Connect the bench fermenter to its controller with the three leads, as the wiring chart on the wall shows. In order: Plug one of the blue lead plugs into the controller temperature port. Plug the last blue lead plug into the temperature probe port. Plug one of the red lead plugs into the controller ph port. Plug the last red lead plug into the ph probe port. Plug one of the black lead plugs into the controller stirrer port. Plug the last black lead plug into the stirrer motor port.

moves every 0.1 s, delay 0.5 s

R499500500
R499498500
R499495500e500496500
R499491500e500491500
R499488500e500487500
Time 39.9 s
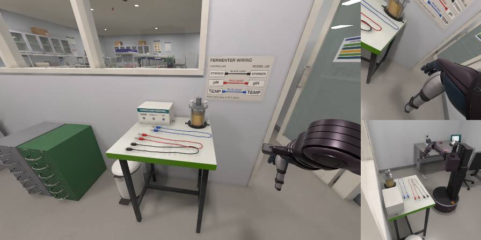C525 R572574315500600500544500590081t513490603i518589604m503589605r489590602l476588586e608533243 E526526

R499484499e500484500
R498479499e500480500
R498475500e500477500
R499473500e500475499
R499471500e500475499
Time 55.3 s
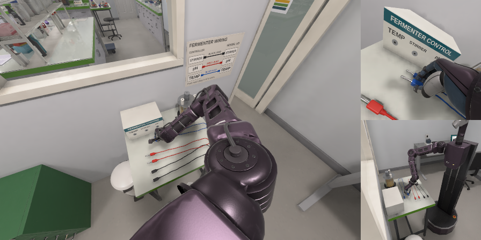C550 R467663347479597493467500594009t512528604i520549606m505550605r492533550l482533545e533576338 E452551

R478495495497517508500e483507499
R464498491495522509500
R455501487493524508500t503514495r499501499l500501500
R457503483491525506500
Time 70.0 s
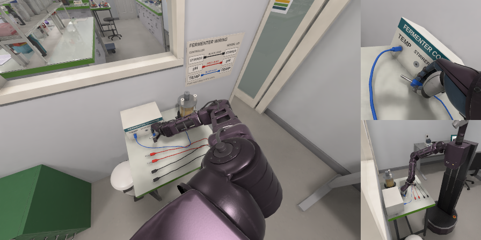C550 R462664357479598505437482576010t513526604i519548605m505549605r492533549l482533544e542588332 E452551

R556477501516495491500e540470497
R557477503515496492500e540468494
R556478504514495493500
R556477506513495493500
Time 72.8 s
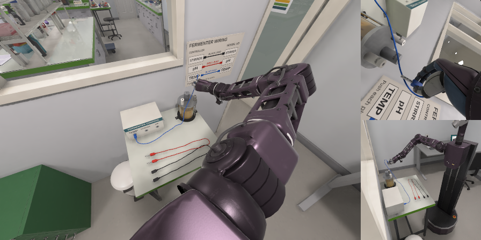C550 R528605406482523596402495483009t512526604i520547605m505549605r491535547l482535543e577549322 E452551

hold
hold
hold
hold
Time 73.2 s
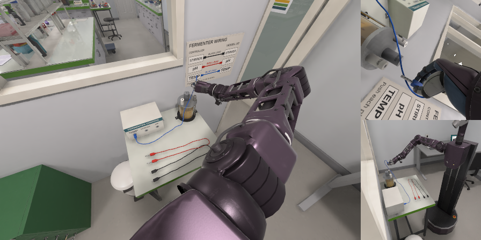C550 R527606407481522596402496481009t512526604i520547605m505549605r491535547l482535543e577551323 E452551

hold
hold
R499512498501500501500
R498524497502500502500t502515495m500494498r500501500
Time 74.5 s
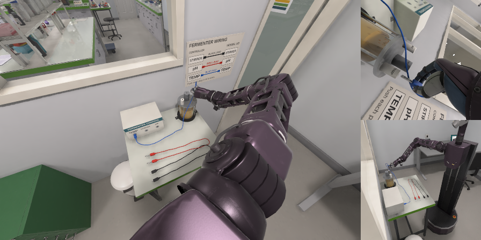C550 R527616406480520596402494481009t513527604i520547605m506550605r491536547l482535543e574558325 E452551

Rt505515495m499493496
hold
hold
R499498499
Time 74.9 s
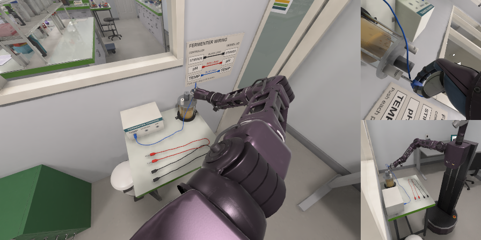C550 R527618406480520596402494481009t512527604i520547605m506550606r491536547l482535543e573559326 E452551

R499494499
R500495498t507514496
R501497497
R500500497
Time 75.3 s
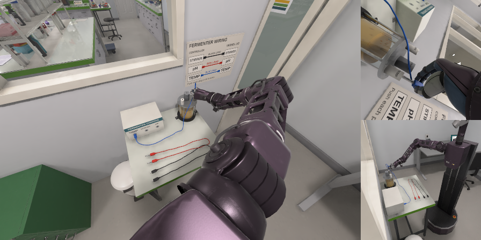C550 R527618406480520596402494481009t510527604i520547605m505550605r491536547l482535543e573560326 E452551

R500502498t502515495i498490497m500495499
R499504499
R499505499
R499507499
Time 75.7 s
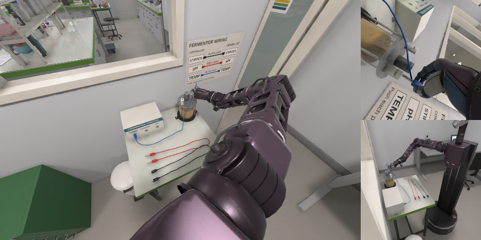C550 R527617406481521596402494481009t513527604i520548606m505549605r491536547l482535543e574558325 E452551

R499508500
hold
hold
hold
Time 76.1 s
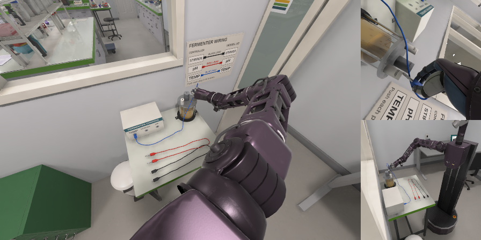C550 R527618405481520596402494481009t514526604i520548606m506548605r491536547l482535543e574559325 E452551

hold
R499500499
R499495499500500499500
R499493500504500498500
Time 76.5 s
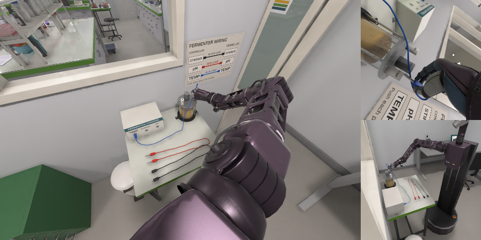C550 R527618406481519596402494481009t512526604i520548606m506548605r491536547l482535543e573560326 E452551

R498493501509500498500
R498494500512500497500
R498495500512501497500
hold
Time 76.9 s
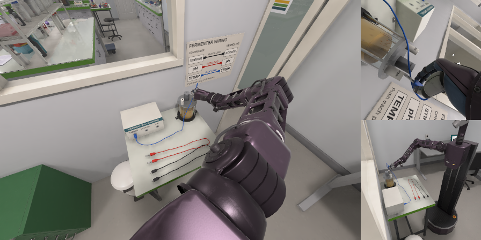C550 R527618406481520596402494481009t512526604i520548606m506548605r491536547l482535543e573560326 E452551

hold
R499499499501500500500
hold
hold
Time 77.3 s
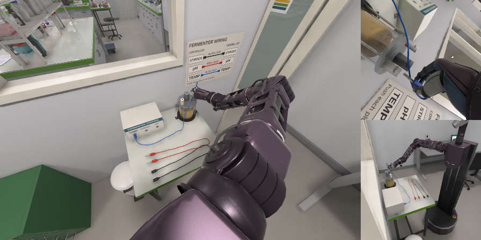C550 R527616406481511598402499481009t513526604i520548606m506548605r491536547l482535543e573559325 E452551

R499502499
R499505499501499500500
R500507499
R500506499501500500500
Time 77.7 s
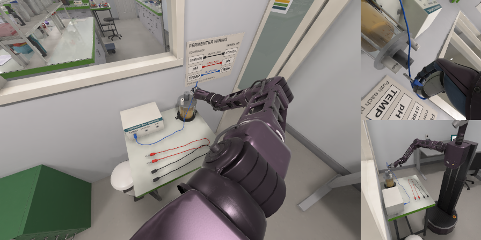C550 R527615406482505598402501482009t513526604i520548606m506548605r491536547l482535543e573560326 E452551

R499505499
R499504499
hold
R499502499
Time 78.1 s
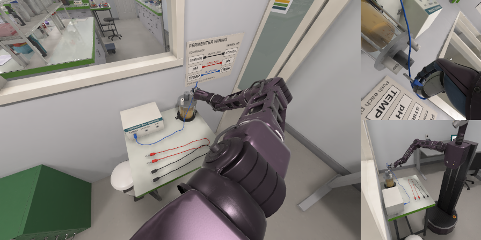C550 R527616406481504598402501481009t513526604i520548606m506548605r491536547l482535543e572561326 E452551

hold
hold
hold
R499502499
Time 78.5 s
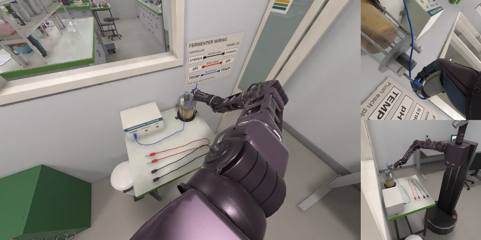C550 R527618406481503598402501481009t513526604i520548606m506548605r491536547l482535543e572564326 E452551

R499505499
R499507499
R499508499
R499507499
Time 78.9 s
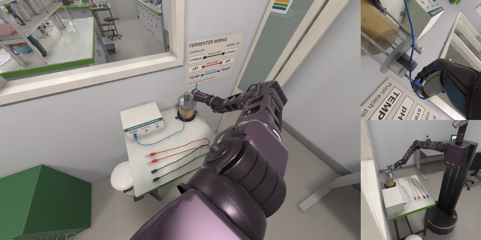C550 R527619406481503598402501481009t513526604i520548606m506548605r491536547l482535543e571564326 E452551

R499506499t504512497i498492497m499497499
Rt502504499i499497499m500499499
Rt500499500i500501500m500501500
Rt500497500i500503500m500503500
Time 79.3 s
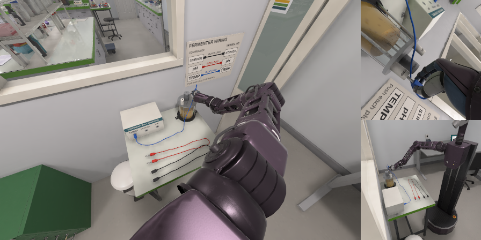C550 R527621406481503598402501481009t512526604i520548606m506548605r491536547l482535543e571566326 E452551

Rt501495500i500505500m500505500
Rt501494500i500509499m500507500r500500503l500500502
Rt501498500i500506499m500505500r500499503l500499502
Rt500501500r500498506l500498505
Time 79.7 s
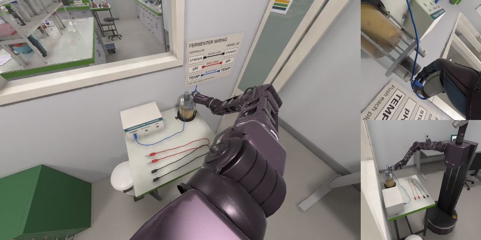C550 R527623406481503598402501481011t512525604i520549606m506549605r491536547l482535543e570567327 E452551

Rr500500503l500499503
Rt500502500i500499500r500500503
R500498499l501500501
R500497499r500500502l501500501
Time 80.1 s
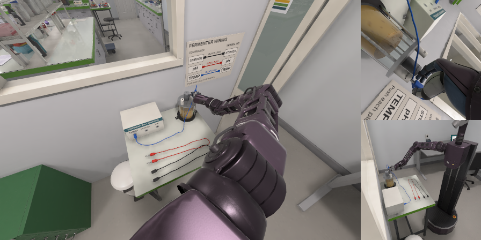C550 R527623406481503598402501481023t513520604i520555606m506555605r491536549l482535544e570567326 E452551

R499497499l500500501
Rl500500501
Rr500499501l500500501
hold
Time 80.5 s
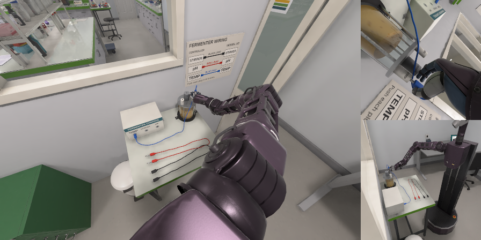C550 R527623406481503598402501481022t513522604i520557605m506556606r492535553l481533547e570567327 E452551

Rl500500501
hold
R500498498
Rt500505500i500495500m500494500
hold
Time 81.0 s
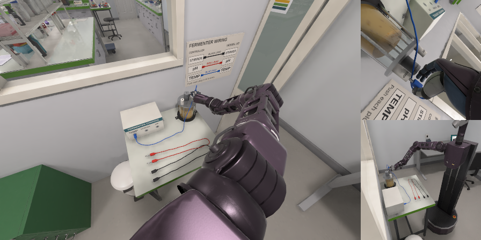C550 R527622406481503598402501481021t513522604i520556605m506556606r492534555l482533549e570567326 E452551

R499499499t500505500i500495500m500494500
Rt500505500i500495500m500494500
Rt500499500i500495500m500499500
R500502499t500507498i500497499m499496498
R500505499t502523491i498491496m499490494r500500498l501500499
R500508499t505535482i497485493m499484491l501500498
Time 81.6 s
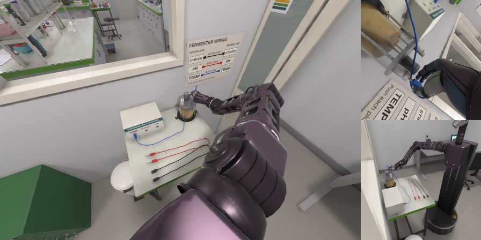C550 R527622406481503598402501481014t513525605i520553605m506552606r492534555l482533550e570566326 E452551

R500509499499499500500t506537479i497482492m499482490r500500497
R501509499i497482491l501500498
R501509498499500499500m501481489r500500498l501500498
R501509499t508535480r500500498
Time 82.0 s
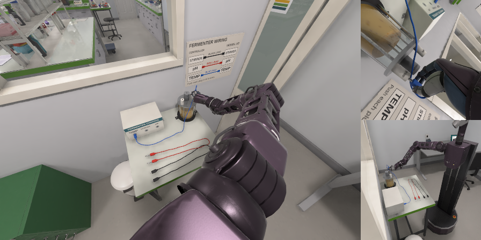C550 R527622406481503598402501481011t513526605i520549606m505550606r492534555l482533550e570566326 E452551

R501509500i497481491r500500498l500500498
R500508501
R499506501r500500498l500500498
R499506500
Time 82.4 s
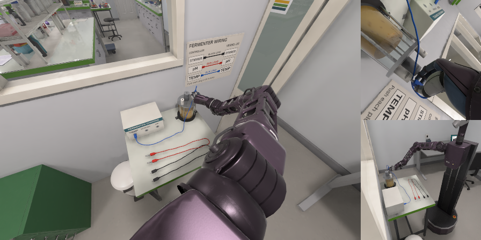C550 R527623407480502598402501480008t510529604i520549605m504549605r492534552l482533548e570569327 E452551

R499506499
R499507498
R499508498t508535480r500501499l500501499
R500510499
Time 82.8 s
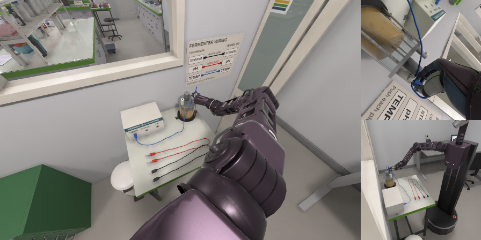C550 R528625407481502598402501481008t511529604i518549605m505549605r492533550l482533545e569570327 E452551

R500510499t507536479m499480489
R500510499
Ri499480491m499480489r500501499l500501499
hold
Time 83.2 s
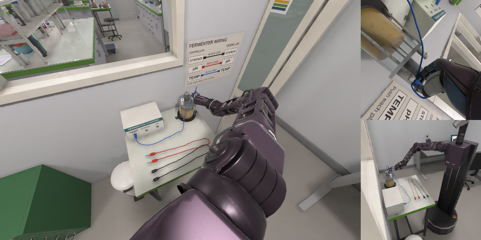C550 R527625407481502598402501481008t511529604i518549605m505549605r492533549l482533544e569570327 E452551

hold
R499502499
R499495499t509536479r499501500
R499495499
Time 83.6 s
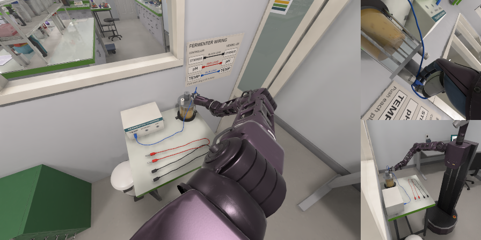C550 R528626407481502598402501481008t509529604i517549605m504549605r492534548l482534543e568571328 E452551

hold
hold
hold
hold
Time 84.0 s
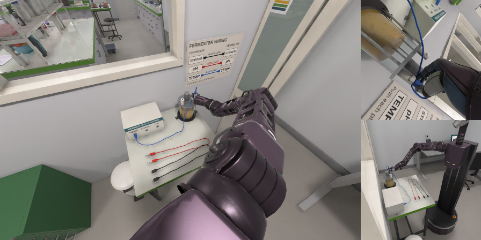C550 R527625407481503598402501481008t510529604i517549605m505549606r492535547l482535542e569571327 E452551

R499497499
R499496499
hold
hold
hold
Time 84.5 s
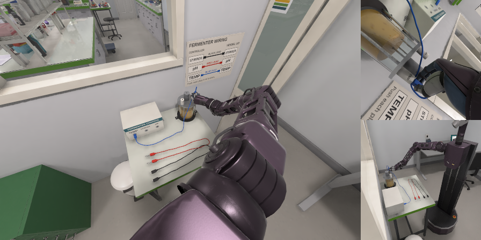C550 R527625406481504598402501481008t512529604i518549605m505549606r491536547l482535542e570568326 E452551

R499495498
R499493498
hold
hold
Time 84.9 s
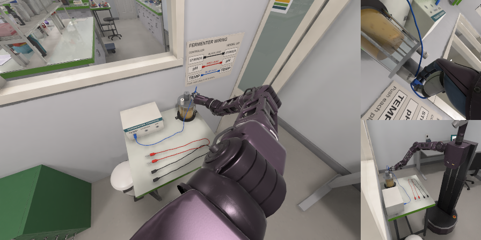C550 R527624406481504598402502481008t512529604i518549605m505549606r491536547l482535542e570568326 E452551

hold
hold
R499494498
R499491498
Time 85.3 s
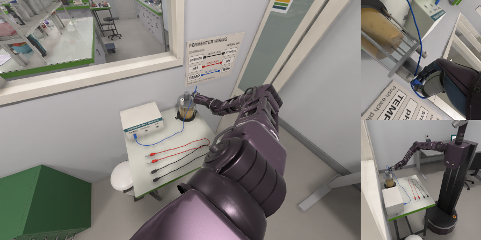C550 R527624405481504598402502481008t512529604i518549605m505549606r491536547l482535542e570567326 E452551

R499486498
R499484498
R499484498
R499486499
R500487500
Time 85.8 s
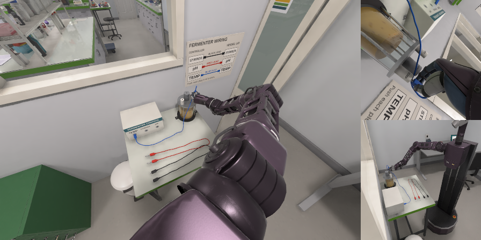C550 R527623405481504598402502481008t512529604i518549605m506549606r491536547l482535542e570567326 E452551

R500489499
hold
hold
hold
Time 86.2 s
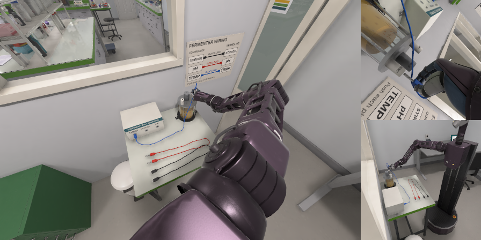C550 R527617406481503598402501481008t511529604i518549605m505549606r491536547l482535542e572562326 E452551

hold
hold
R499500499
R499501500
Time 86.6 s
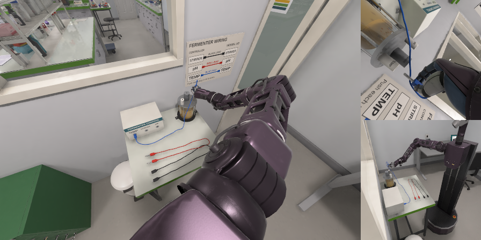C550 R527613406481503598402501481008t511529604i518549605m505549606r491536547l482535542e574559325 E452551

hold
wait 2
R499505498
R499511498
R499513499
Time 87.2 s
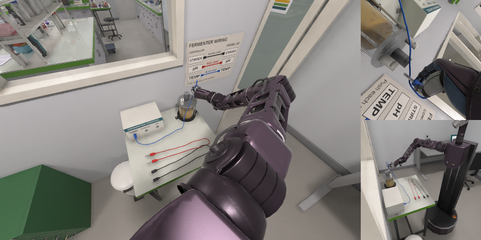C550 R527613406481503598402501481008t511529604i518549605m505549606r491536547l482535542e573559325 E452551

R499509500
R499507499
R500505499
hold
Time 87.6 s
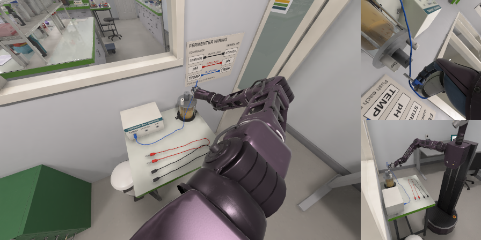C550 R527615406481503598402501481008t511529604i518549605m505549606r491536547l482535542e573560326 E452551

R499501499
hold
hold
hold
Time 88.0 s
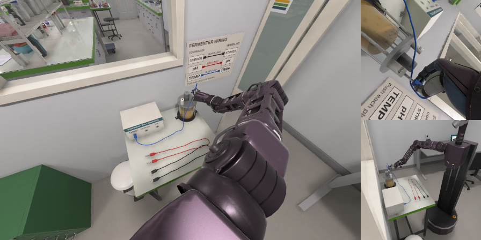C550 R527619406481503598402501481008t511529604i518549605m505549606r491536547l482535542e572564326 E452551

R499500499
R499505499
R500510499
R500512499
R500512499
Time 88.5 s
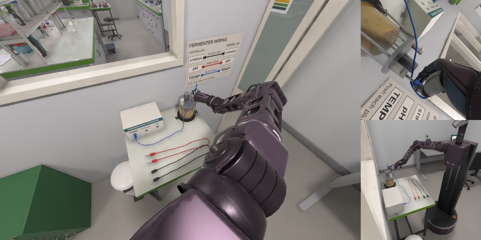C550 R527619406481503598402501481008t511529604i518549605m505549606r491536547l482535542e571564326 E452551

R500510500
R501510499
R501511499
R501511499
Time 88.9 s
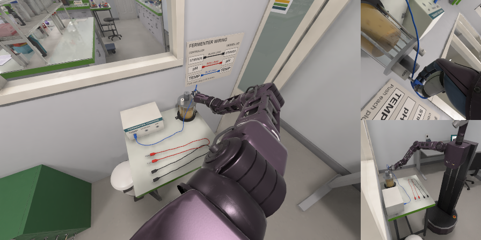C550 R527622406481503598402501481008t511529604i518549605m505549606r491536547l482535542e571566327 E452551

R501508499
R502506500
R501507501
R500507502
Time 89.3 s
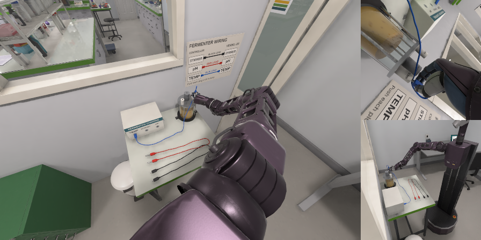C550 R528624407481502598402501481008t510529604i517550605m505549606r491536547l482535542e570569327 E452551

R499508500
R499509499
R500510499
R500511499
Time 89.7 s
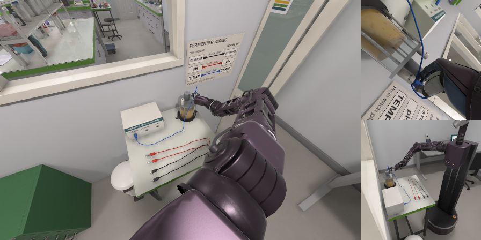C550 R528625407481502598402501481008t510529604i517550605m505549606r491536547l482535542e569571327 E452551

R500512499
R500513500
hold
hold
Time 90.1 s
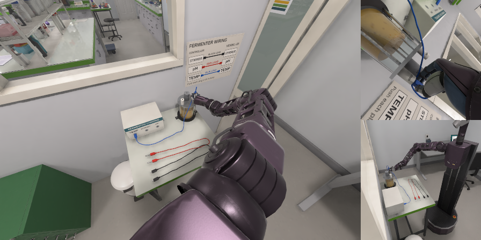C550 R528626407481502598402501481008t509529604i517550605m505549606r491536547l482535542e569571328 E452551

R500507500t509534482i500481491m499481489
R500503499t508529486i500484493m499483491
R500500499t507526489i502486495m499485493
R500499499t506524490i502487495m499486493
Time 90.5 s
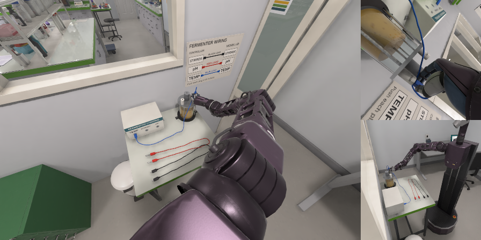C550 R528626408481501598402500481007t508529604i517550605m505549606r491536547l482535542e568572328 E452551

Rt504517494i500491497m500491496r500500501l500500501
R500500500t503503499i500501499m502500498r500499505l500499502
Rt502493500i501507499m500508499l501497505
Rt502492500i501508499m500508499r500498506l501498506
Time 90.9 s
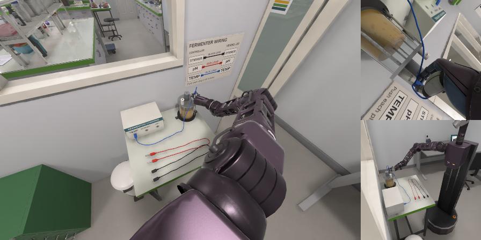C550 R528626407481502598402501481008t509529604i517550605m506549606r491536547l482535542e569571327 E452551

Rt502491501i501507500m500507500r500499504
Rt501496500i501506501m500503500
Rt500499500i501504501r500500501l500500501
Ri500500501m500499500l500500501
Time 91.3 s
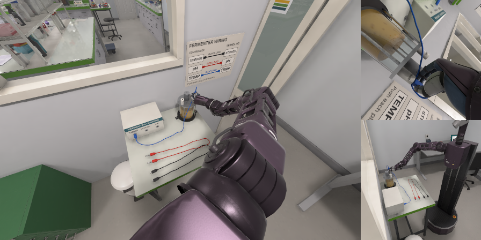C550 R528625406481503598402501481011t511528604i519551605m505551606r491535550l482534544e569570327 E452551

Ri500498500
R499498499
R499493498
R500486497
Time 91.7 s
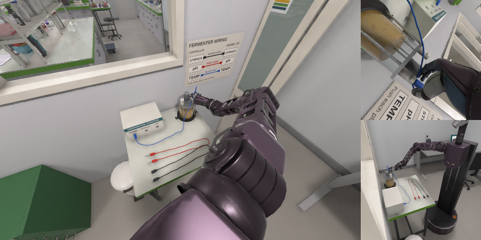C550 R527626406481503598402501481027t513520604i520560605m505559605r491534555l482533549e569570326 E452551

R500480496
R500477496
R499484497
R499493499
hold
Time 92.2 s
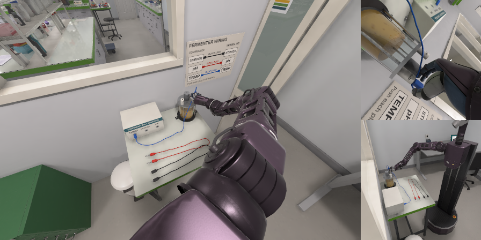C550 R527625406481503598402501481025t513520604i520558605m505558605r491534555l482533550e570569326 E452551

hold
R503504495
R506509490499500500500
R509516490
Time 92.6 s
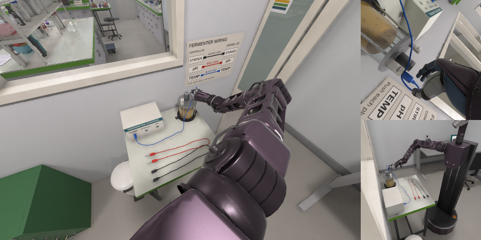C550 R528617405481503598402501481025t513520604i520558605m505558605r491534555l482533550e573562326 E452551

R510520493500500500500
R507521497
R503517500
R496510502
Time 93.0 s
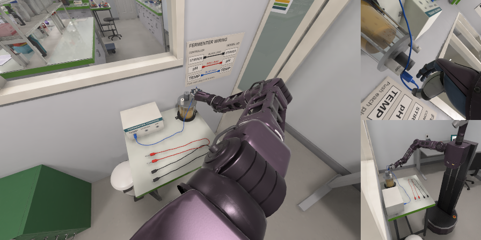C550 R528617405481503598402501481025t513520604i520558605m505558605r491534555l482533550e573562325 E452551

R491503504
R489499505
R490500506
R492500508
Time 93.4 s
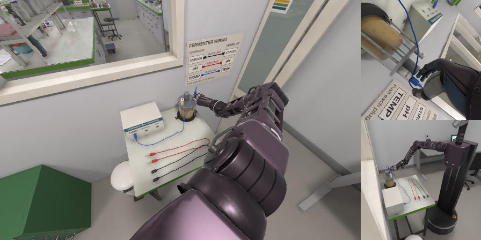C550 R532625402481504598402501481025t513520604i520558605m505558605r491534555l482533550e572566325 E452551

R493499509i500501500
R495499506
Ri499501500
hold
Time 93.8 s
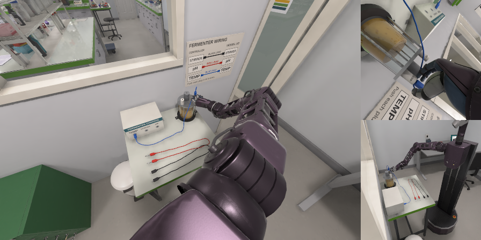C550 R530627404481504598402501481025t513520604i520558605m505558605r491534555l482533550e570570326 E452551

hold
hold
Ri500502501
hold
